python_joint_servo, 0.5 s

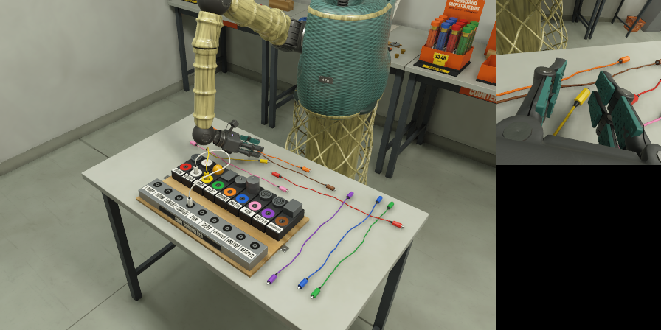R joints 124 12 -4 112 33 -71 10, 512 -182 68, -57 68 -45, 77 64 0, 42. Torso joints 692. Base. Camera 1792 375 1034, -72 -34 -60, -41 91 -1
arm.servo_j([2.170, 0.213, -0.078, 1.955, 0.579, -1.234, 0.175])
arm.gripper.move(0.042)
torso.move(0.692)
base.move(0.000, 0.000, 0.000)

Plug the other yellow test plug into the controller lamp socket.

arm.servo_j([2.136, 0.240, -0.073, 1.949, 0.606, -1.210, 0.161])
